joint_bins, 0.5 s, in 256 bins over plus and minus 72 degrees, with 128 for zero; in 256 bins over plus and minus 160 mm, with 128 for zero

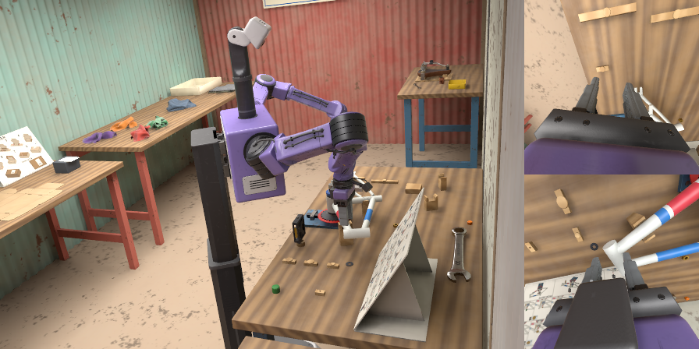R joints 121 41 42 136 -75 -66 -42, 329 -148 144, 0 0 -100, 55 84 0, 41. L joints 136 66 23 102 -55 -77 -96, 471 419 171, 0 0 -100, 65 -76 0, 44. Torso joints 828. Base. Camera -74 -1657 933, 8 93 -35, 98 -13 -13

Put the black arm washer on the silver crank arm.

122 149 116 132 108 126 47 112 128 128 128 127 128 128 127 120 128 128 128 128
